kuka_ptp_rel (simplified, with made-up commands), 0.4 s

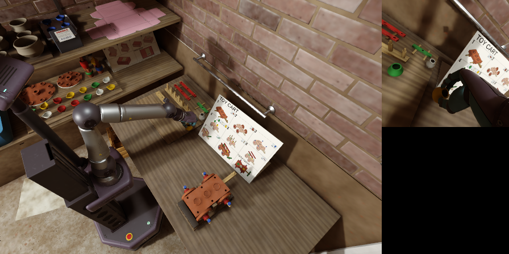R joints -5 11 -12 104 2 28 0, 560 -36 930, 1 0 -100, 99 -13 1, 21, tips 15 28 124, 23 64 125, 6 65 125, -10 43 56, -22 42 51. Torso joints 524. Base. Camera 169 -610 1865, 34 48 -81, 81 -58 -1

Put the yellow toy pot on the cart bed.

PTP_REL {A1 14.26, A2 -1.91, A3 0.54, A4 -1.64, A5 15.24, A6 5.45, A7 -25.36}
GRIP(6.5)
